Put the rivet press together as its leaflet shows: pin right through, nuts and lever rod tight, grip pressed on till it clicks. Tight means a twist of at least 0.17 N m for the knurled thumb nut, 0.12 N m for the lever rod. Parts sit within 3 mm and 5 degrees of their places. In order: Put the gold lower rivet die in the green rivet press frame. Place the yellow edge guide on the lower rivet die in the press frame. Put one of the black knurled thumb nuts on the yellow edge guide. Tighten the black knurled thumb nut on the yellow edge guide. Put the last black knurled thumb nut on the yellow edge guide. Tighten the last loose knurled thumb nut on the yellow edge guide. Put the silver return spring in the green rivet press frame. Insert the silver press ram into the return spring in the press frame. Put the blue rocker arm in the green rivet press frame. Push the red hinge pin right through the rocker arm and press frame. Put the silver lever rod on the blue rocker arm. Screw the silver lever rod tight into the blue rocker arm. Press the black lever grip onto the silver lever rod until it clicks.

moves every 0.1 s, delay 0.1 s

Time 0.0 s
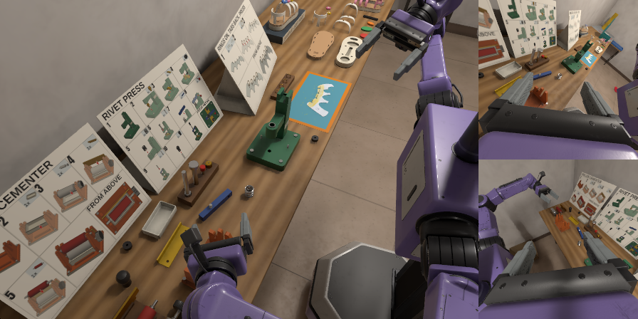C548 R579612422431546444435494575094e652636511 L491655344500539592596475510094e571641268

hold
L500499501
L498497504501499501500
L494492509502498502500
L489487516504496503500
L484481523506494504500
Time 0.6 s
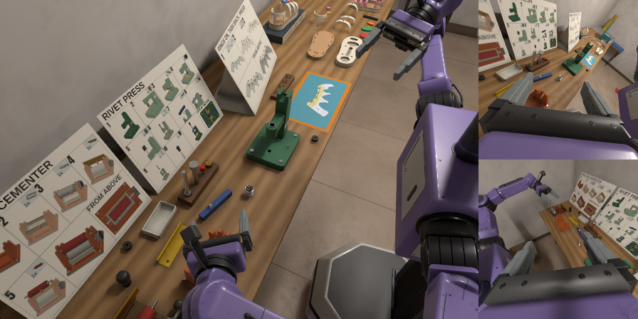C548 R579612422431546444435494575094e651636511 L490652347498537593597477512094e570639269

L479477530508492506500
L475472537509491507500
L471471543510489508500
L468469549510487509500
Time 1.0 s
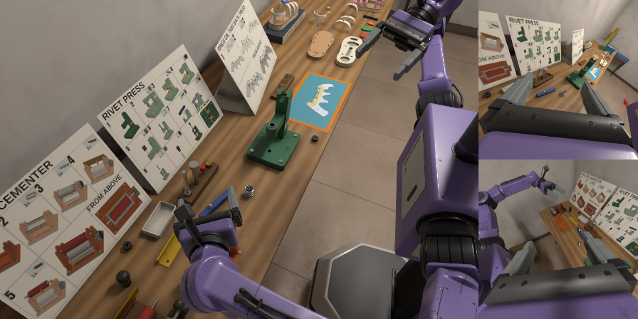C548 R579612422431546444435494575094e652636511 L482644358486528595597482519094e567635274

L465471554510484509500
L464474557509483508500
L464480560509481507500e480484532
L466487562507480506500
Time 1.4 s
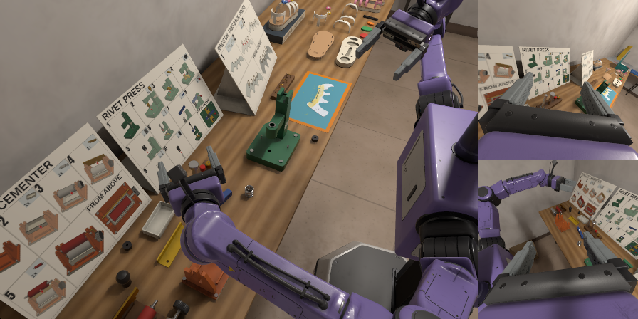C548 R579612422431546444435493575094e652635511 L470635378467515593593488535094e560629283

L469497563505478504500
L473507562503478502500
L478519560500477499500
L485530557497478497500e478500543
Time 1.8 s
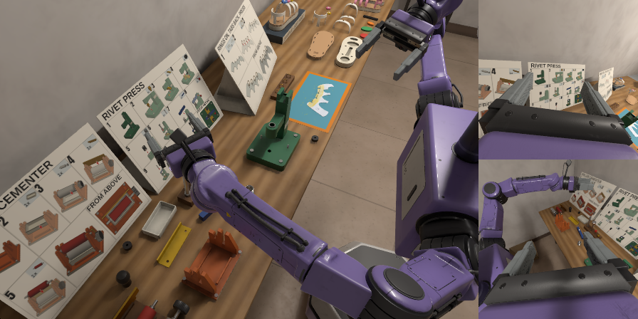C548 R579612422431546444435494575094e652635511 L460636399444510582582489557094e552627297

L493540554494478494500e480503544
L502549550491480491500e481507543
L510556545489481489500e482510542
L518561539487484488500e484511541
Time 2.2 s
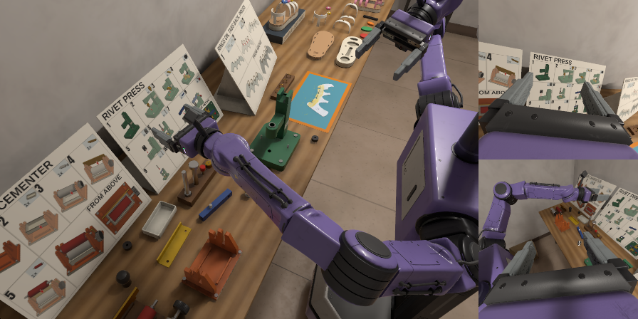C548 R579612422431546444435494575094e651635511 L459651417428523565565489575094e546628312

L525562534485486487500e487513538
L531560529485489486500e490513536
L534555524485491486500e492513532
L534549518486493487500e494511528
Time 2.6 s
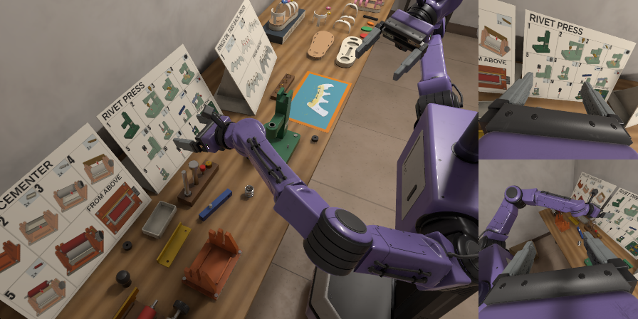C548 R579612422431546444435494575094e651636511 L468672428425544549551494586094e542632325

L532542514488494488500e496510524
L528534510490496490500e497508519
L522525507492497492500e498507514
L515515504
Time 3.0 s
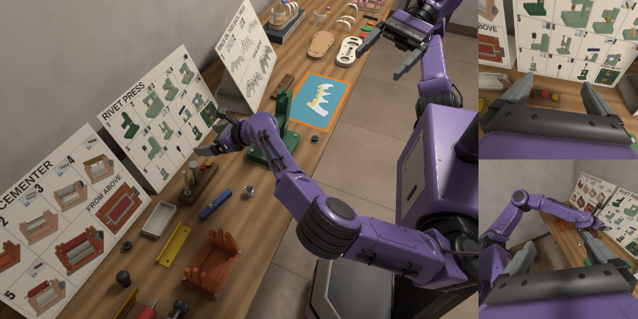C548 R579612422431546444434494575094e652635511 L478684432429559538546499589094e540635332

hold
L503502500499500499500
hold
hold
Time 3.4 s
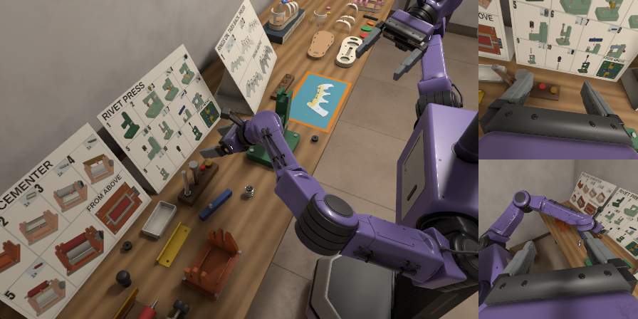C548 R579612422431546444434494575094e652636511 L480686432430562536545500589094e540636333

hold
L499510500500500500460
L499522500500500500460
L497536502501500500460
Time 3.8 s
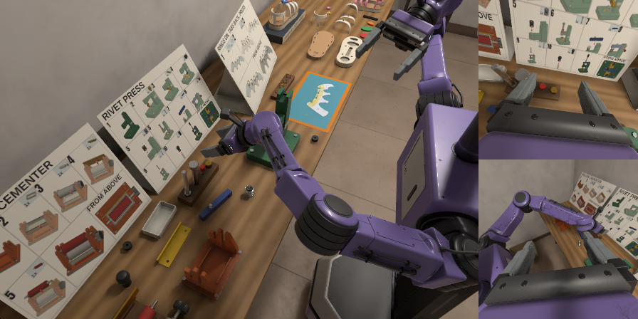C548 R579612422431546444434494575094e652636511 L480689432430562536545500589054e540637333

L494542504501500500474
L491540505
L491533504
L494520503
